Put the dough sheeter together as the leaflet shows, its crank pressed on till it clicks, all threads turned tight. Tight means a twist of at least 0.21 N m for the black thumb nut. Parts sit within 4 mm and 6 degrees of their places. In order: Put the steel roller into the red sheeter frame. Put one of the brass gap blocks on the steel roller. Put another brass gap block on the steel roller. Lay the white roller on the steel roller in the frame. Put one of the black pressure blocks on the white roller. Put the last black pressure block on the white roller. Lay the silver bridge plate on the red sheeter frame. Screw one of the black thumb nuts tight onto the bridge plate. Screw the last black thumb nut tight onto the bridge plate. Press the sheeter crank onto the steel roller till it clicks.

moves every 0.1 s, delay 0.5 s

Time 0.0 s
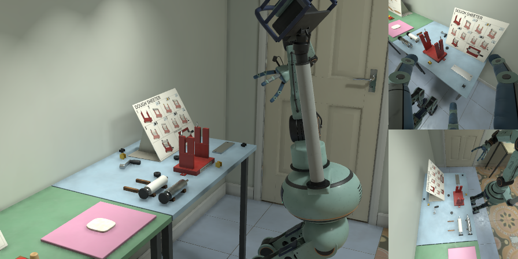C517 R584623821417556491515538591142t500418647i571541647m429541647e604557752

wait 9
B500502500
B501506500
B502511500
B502516500
B503520500
B503523500
B504526500
B504529500
B505531500
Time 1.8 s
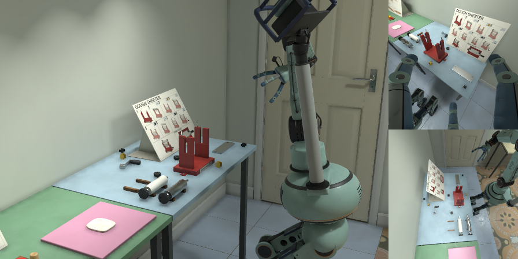C517 R582623816417556491515538591142t500418647i571541647m429541647e602557748

B505534500
B505536500
B505537500
B506538500
B506538500
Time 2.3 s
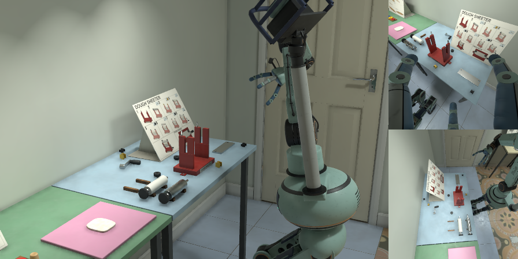C517 R576623804417556491515538591142t500418647i571541647m429541647e596557735

B505538501
B505537501
B505535500
B505533500
B505531500
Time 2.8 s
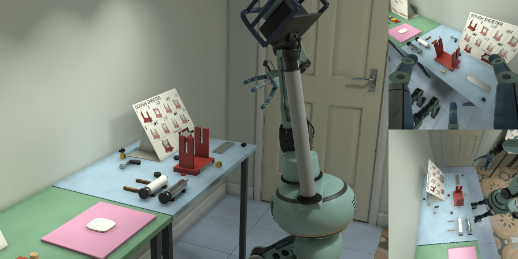C517 R565623784417556491515538591142t500418647i571541647m429541647e587557717

B504528500
B504526500
B503522500
B503518500
B502514500
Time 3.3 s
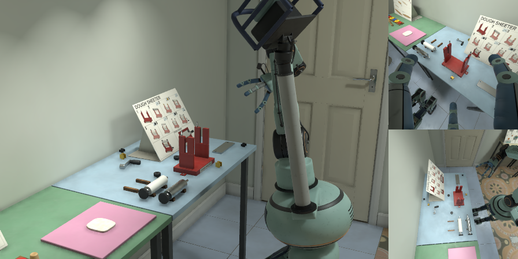C517 R558623769417556491515537591142t500418647i571541647m429541647e578557700

B501510500
B501506500
hold
hold
hold
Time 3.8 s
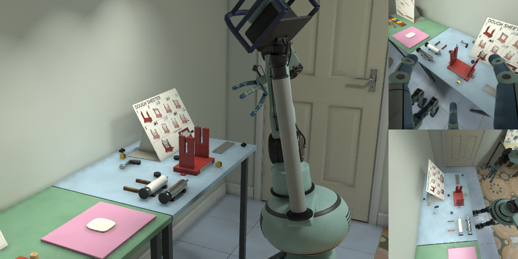C517 R552623758417556491515537591142t500418647i571541647m429541647e573557689

hold
hold
hold
hold
R496503497
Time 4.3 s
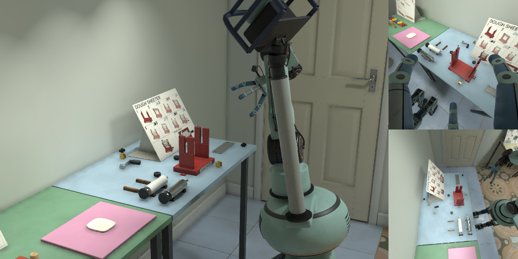C517 R552623757417556491515538591142t500418647i571541647m429541647e572557688

R490507493502499498500
R481513487504496496500
R473519481506494493500
R465525475508491490500
R460529470511487487500
R458532468513483484500
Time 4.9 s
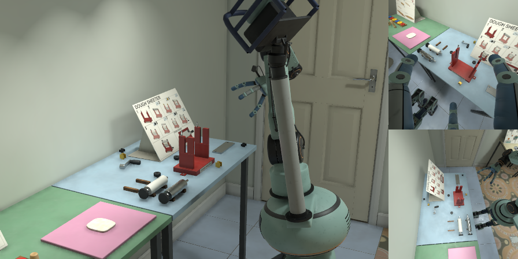C517 R550624756418557491515536592142t500418647i571541647m429541647e571556686

R459531468513481482500
R460530468513478481500
R459531468513474481500
R459529470511473481500
R457529470510472481500
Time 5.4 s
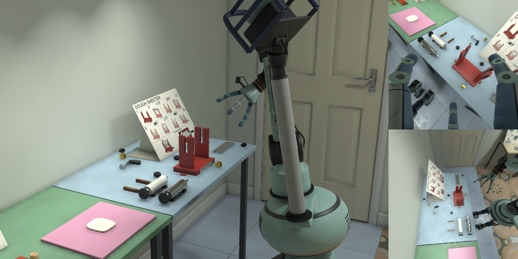C517 R533637743431571487503521598142t500418647i571541647m429541647e567555672

R456528470508471482500
R454529469505471483500
R454530470503473484500
R455530470502475485500
R455531469500477486500
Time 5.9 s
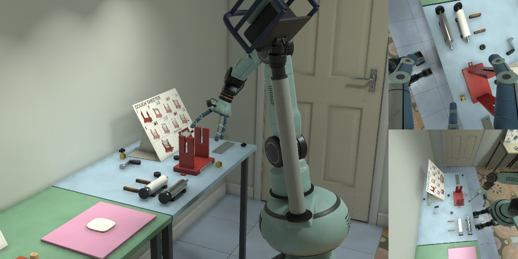C517 R511655726468593483462504593142t500418647i571541647m429541647e568555671

R457531470499480488500
R464528473498485491500
R471523476498490493500
R481516484499494496500
R488510490499497499500
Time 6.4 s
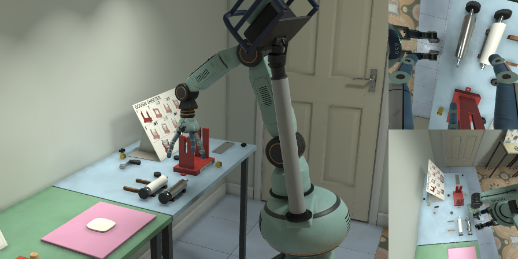C517 R488671709508599485424516563142t500418647i571541647m429541647e543564684

R494505496
hold
R500500500
R500500500500500500500
R500500500t500504500i497498500m503498500
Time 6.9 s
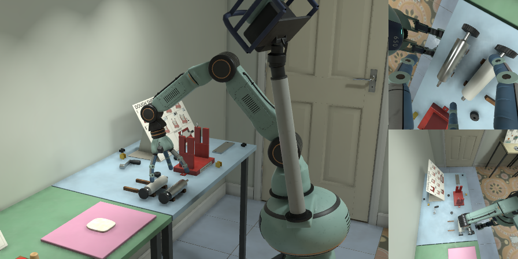C517 R472683697526596487415529545142t500418647i571541647m429541647e525576685

Rt500508502i489493503m511494503
Rt500509502i477487506m523487506
Rt500510502i477487505m523487505
Rt500508501i477487503m523487503
Rt500507501i477487500m523487500
Rt500507500i481489498m519489498
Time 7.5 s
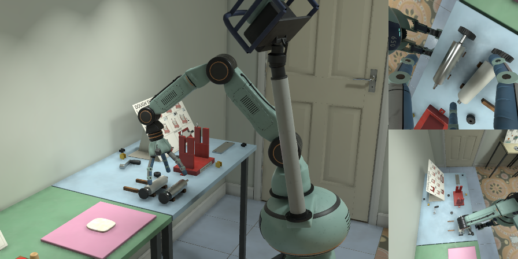C517 R471684696526596486415529544139t500422647i567538647m433539647e525576685

Rt500508499i486492497m514492497
Rt500510498i490495496m510494496
Rt500512498i493496496m507496496
Rt500508498i495497497m505497497
hold
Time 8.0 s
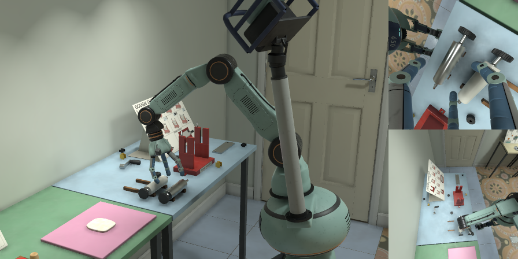C517 R471684696526596486415529544078t500435650i533519652m467519652e525576685

hold
R501503500
R501508499
R503515498
R504520497500501500500
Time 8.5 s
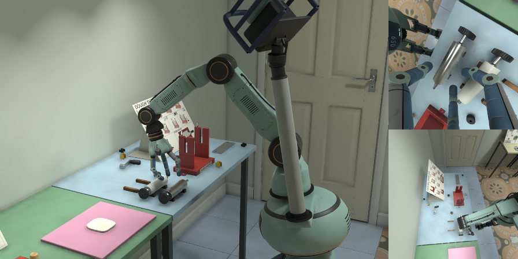C517 R471684696526596486415529544051t500449647i522513647m478513647e525576685

R505522497
R506523497
R505520497
R504515497
R503511498
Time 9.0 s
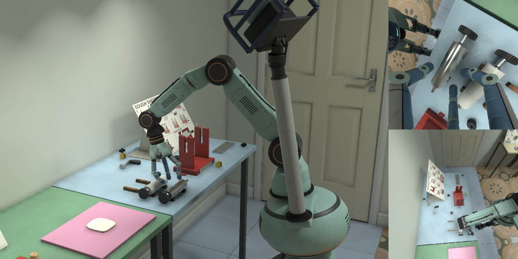C517 R472691695526596486416529545051t500449647i521512647m479513647e523578685

R503509499
R502506499
R501503500
R500501500
hold
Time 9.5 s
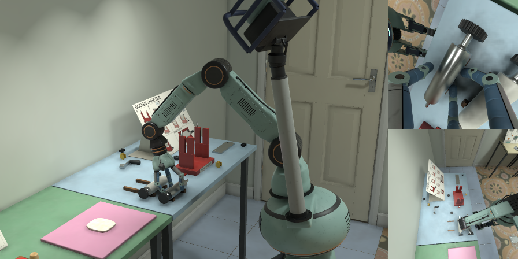C517 R475700694526596486416529545051t500449647i521512647m479513647e520581686

hold
Rt500519500i492496500m508495500
Rt500509504i492496501m505497500
Rt500509504i492496500m508495499
Rt500509504i497498500m503498500
Rt500511503i499499499m502499500
Rt500513502i501500499
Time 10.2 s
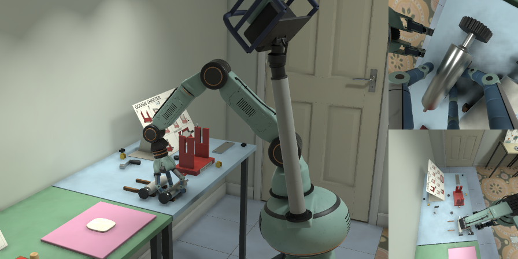C517 R475702694526596486416529545047t500453647i520512647m480512647e519581686

Rt500517499i502499498m500499499
Ri502498498m499497499
Ri502496498m499495498
Ri502493499m498493498
Ri502490500m498490498
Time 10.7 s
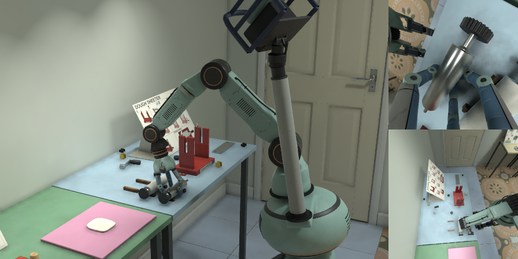C517 R475702694526596486416529545032t500463653i514509647m486510647e519581686

hold
hold
R499497501
R499494501
R500487503i498498499m501498500
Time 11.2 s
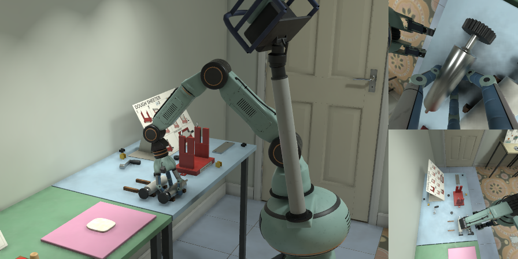C517 R475702693526596486416529545032t500466654i516510647m485510646e519581686

R501479505i496497498m501496500
R502468511501500501500i495495497m502494500
R503461517501500503500i495489496m503489499
R506456523502500505500i495485495m504485497
R508455527503500506500i495482494m505482495
R508452530504500508500
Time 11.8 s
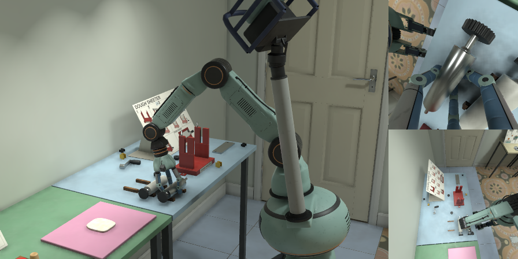C517 R475698694526596486416529545032t500467654i516512648m484512647e522579686

R509452531505500509500
R510454532506500511500
R510456534507500513500
R511462537508500515500
R512468540508499517500
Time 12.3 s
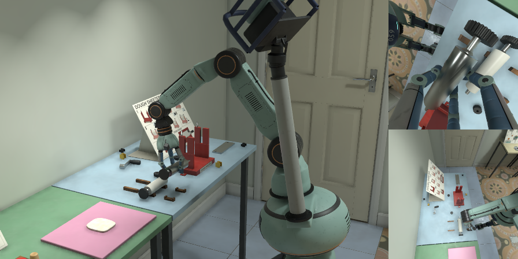C517 R478676706517598490413519546031t500465654i515509647m484509648e538567685

R513478543508499519500
R513483546510499521500
R514487549511500522500
R515490551511501521500
R515495551510501517500
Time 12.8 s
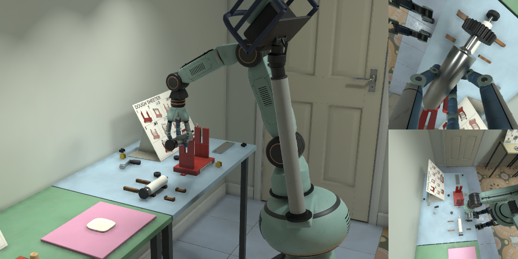C517 R483654725491600502412491546031t500463654i515508647m485507648e557558680

R515500550510501514500
R514506542508502510500i500503500m500504498
R511510532506502507500i500504500m498507498
R507512521i500504500m497509498
R504512511501500502500i500499500m499503498
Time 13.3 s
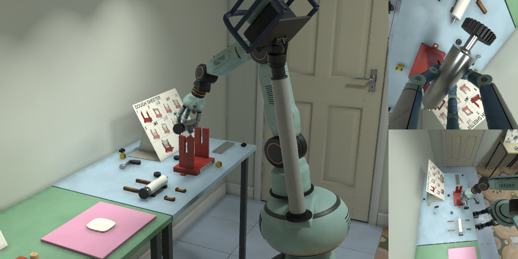C517 R489646752455587519423451540032t500462654i515507647m484507648e564556677

R502509504501500501500i499493499m500496499
R501504500i498487497m503488499
R500501499
Ri498494499m503492501
Ri496493498m504490500
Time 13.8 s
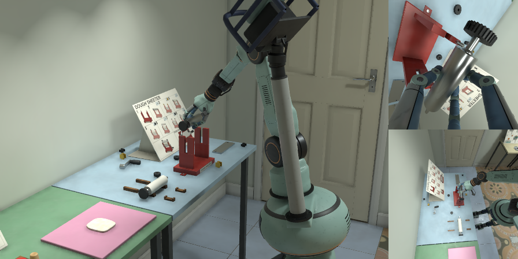C517 R495650771443577529432436536034t500470654i516515647m483516646e561558685

Ri494492497m505487499
Ri493490495m506484495
Ri492489494m506484493
Ri493488493m503486494
hold
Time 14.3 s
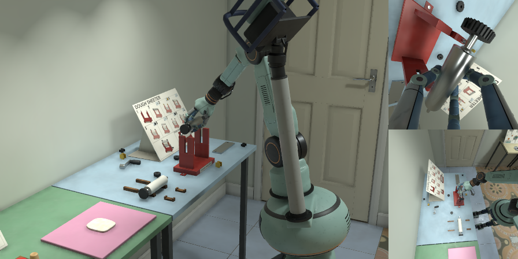C517 R495652771443576530432436535033t500467654i517511648m484512648e561558686

hold
R501502500500501499500
R501506499
R501510499501502498500
R502513499502503498500
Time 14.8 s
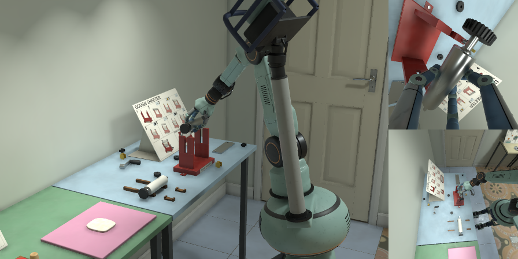C517 R495652771443576529432436535032t500463654i513508645m483506648e561558686

R502514499
R501514499501501499500
R501515499
R501518499
R501523499
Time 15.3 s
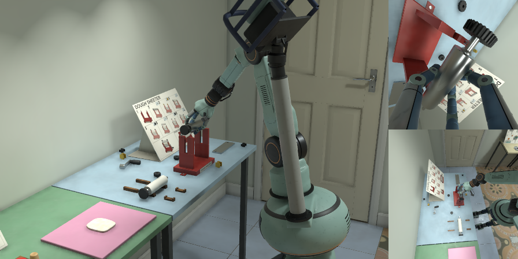C517 R495657771445577532432436536032t500462654i513508645m482506648e560559686

R501526499
R502526499
R502523499i502502502m499500499
R502518498i503503503
R502513498i502502503m498499498
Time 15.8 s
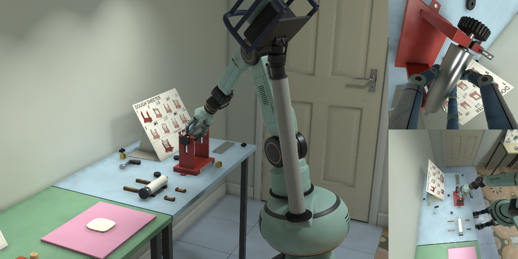C517 R495667771446577534431437536030t500463654i514507646m486509647e557561691

R501507499i502499502m499494497
R500503500i500495500m501489496
Ri498491498m502484496
hold
hold
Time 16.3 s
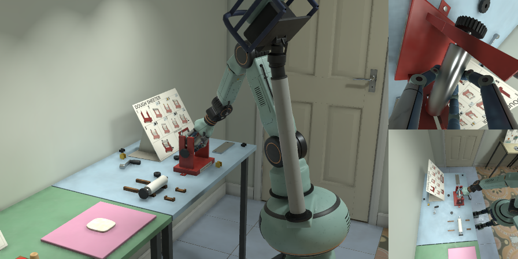C517 R495679771446577533431437536032t500469654i516512648m484513647e552564698

Ri498498497m504496501
Rt500494499i508504499m492504501
Rt500485498m492503498
Rt500490497i508503498m492502498
Rt500489497i510504500m492503498
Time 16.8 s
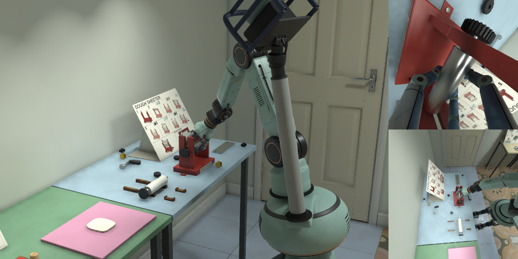C517 R495680771446577533431437536032t500468654i517509648m483511646e552565699

R500501500t500482497i507504501m493504500
Rt500480497i504503502m496503501
R500501500t500492498i501501501
Rt500504498i500501499
Rt500509499
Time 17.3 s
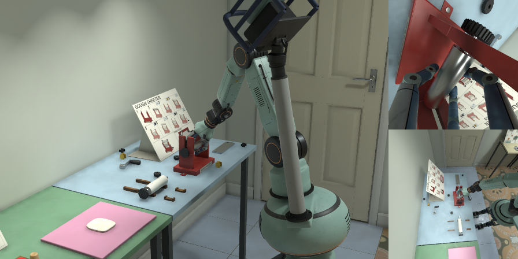C517 R495679771446577534432437536052t500455651i525514646m475514646e552565699

Rt500507499
Rt500504499
hold
hold
R501498499t500501500
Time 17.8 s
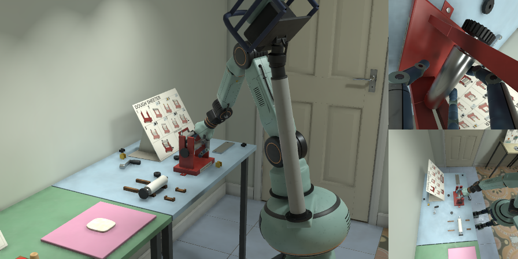C517 R495680771446577534432437536067t500443648i529517648m471517647e552565699

R501496499
R504492498
R507487496
R511479494500500501500
R516473492499502502500
R520468492496506503500
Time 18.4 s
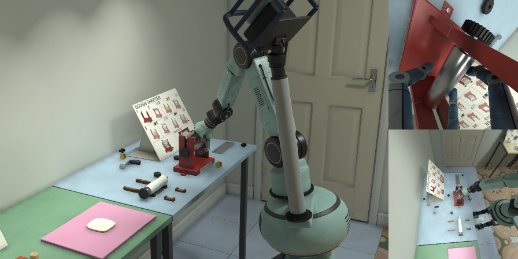C517 R496679771446577534432437536063t500449647i529517647m471517647e552564698

R524467493492511505500
R527474495487518508500
R528484497483525510500
R527500499479531513500
R526515499477534516500
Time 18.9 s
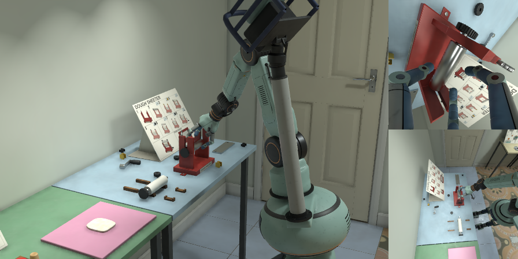C517 R503666768445576534435436541063t500450647i529517647m471517647e560559687

R527529499475537517500
R527538500474538517500
R527542500476536517500
R527542500479532515500
R525537499483526512500
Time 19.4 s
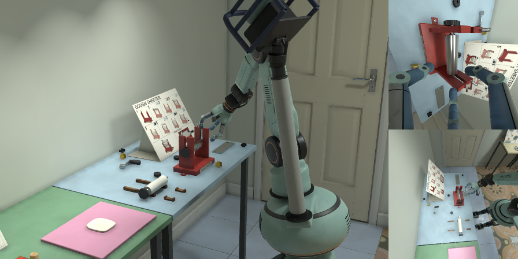C517 R518662766445576535480447583063t500450647i529517647m471517647e565556680

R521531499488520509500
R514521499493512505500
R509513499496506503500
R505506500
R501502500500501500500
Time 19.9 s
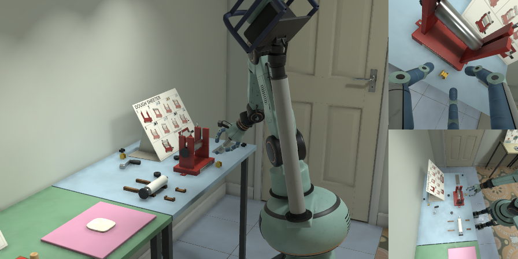C517 R532683766445575537547491588063t500450647i529517647m471517647e563561699

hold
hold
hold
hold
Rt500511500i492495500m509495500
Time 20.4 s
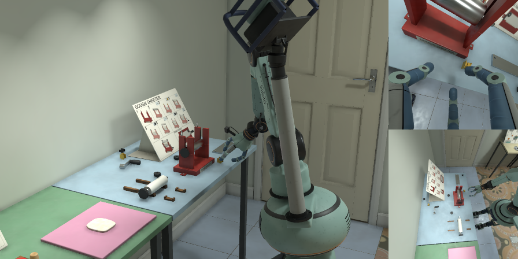C517 R537690766445574539558500581063t500450647i529517647m471517647e563564706

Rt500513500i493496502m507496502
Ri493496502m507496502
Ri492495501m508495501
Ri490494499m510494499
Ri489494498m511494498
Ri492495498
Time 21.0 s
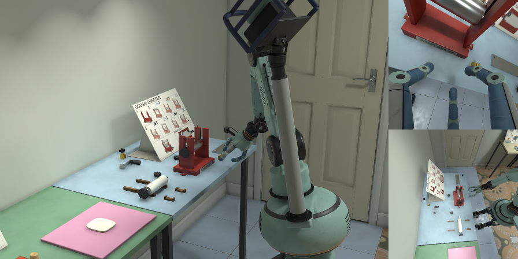C517 R537690766445574539558500581054t500455647i526515647m474515647e563564706

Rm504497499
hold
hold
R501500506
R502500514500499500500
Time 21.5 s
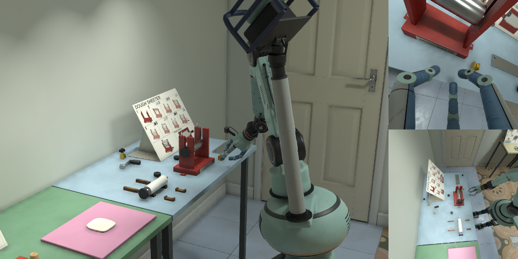C517 R537690766445574539558500581028t500462647i512507647m488507647e563564706

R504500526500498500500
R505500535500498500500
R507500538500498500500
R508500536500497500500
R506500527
